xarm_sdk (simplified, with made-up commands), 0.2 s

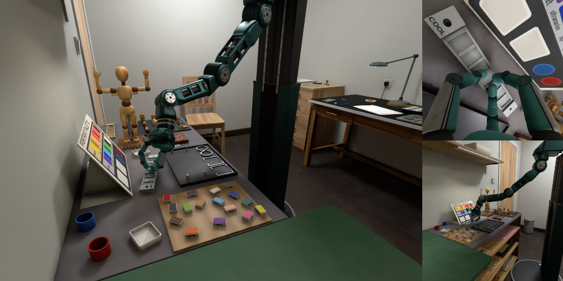R 681 43 830, 38 -25 -89, -10 -97 23, 18, tips 0 -21 152, 7 4 148, -20 11 153. Base. Camera 981 732 1215, -61 -71 -37, -76 65 -1
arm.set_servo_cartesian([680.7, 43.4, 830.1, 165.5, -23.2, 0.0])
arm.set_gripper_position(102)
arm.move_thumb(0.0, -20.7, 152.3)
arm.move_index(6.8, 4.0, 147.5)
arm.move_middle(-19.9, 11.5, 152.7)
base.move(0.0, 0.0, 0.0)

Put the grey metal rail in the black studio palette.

arm.set_servo_cartesian([667.4, 46.7, 849.3, 165.5, -23.2, 1.5])
arm.set_gripper_position(18)
arm.move_thumb(0.0, -12.6, 149.2)
arm.move_index(7.2, 3.6, 147.4)
arm.move_middle(-8.0, 4.5, 147.8)
